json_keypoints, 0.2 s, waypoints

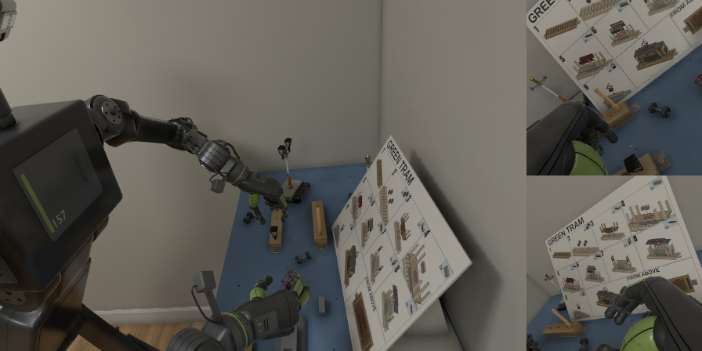R 462 -8 130, -5 94 -35, 100 5 0, 30, tips 15 24 124, 24 69 125, 6 69 126, -10 40 66, -21 39 59. L 409 250 82, 7 0 -100, -99 -8 -7, 25, tips 15 -19 125, 15 -74 125, 6 -44 74, -9 -40 66, -21 -39 59. Base. Camera 571 -480 635, -20 85 -49, 98 14 -14
{"right": {"points": [467.1, -120.1, 172.4, 436.7, -9.0, 130.5, 486.7, -6.6, 130.4], "thumb": [15.0, 24.1, 124.0], "index": [24.1, 68.9, 125.1], "middle": [6.4, 69.5, 125.5], "ring": [-10.0, 40.3, 65.6], "little": [-21.3, 38.7, 59.1]}, "left": {"points": [400.3, 249.7, 202.1, 386.9, 248.2, 80.8, 431.4, 251.6, 84.0], "thumb": [15.0, -19.2, 124.5], "index": [15.2, -74.2, 125.4], "middle": [6.5, -43.7, 74.3], "ring": [-9.5, -40.0, 66.1], "little": [-21.0, -39.1, 59.4]}, "base": [0.0, 0.0, 0.000]}

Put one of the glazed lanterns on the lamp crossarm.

{"right": {"points": [467.4, -120.3, 172.3, 436.8, -9.2, 130.4, 487.1, -6.8, 130.4], "thumb": [15.0, 24.2, 124.0], "index": [23.9, 68.5, 125.1], "middle": [6.3, 69.4, 125.6], "ring": [-10.0, 40.1, 65.3], "little": [-20.9, 38.8, 59.1]}, "left": {"points": [400.3, 248.8, 195.8, 386.6, 247.3, 74.5, 431.3, 250.8, 77.8], "thumb": [14.8, -19.0, 124.5], "index": [15.2, -74.6, 125.4], "middle": [6.5, -43.2, 74.0], "ring": [-9.5, -40.1, 66.1], "little": [-20.8, -39.1, 59.5]}}
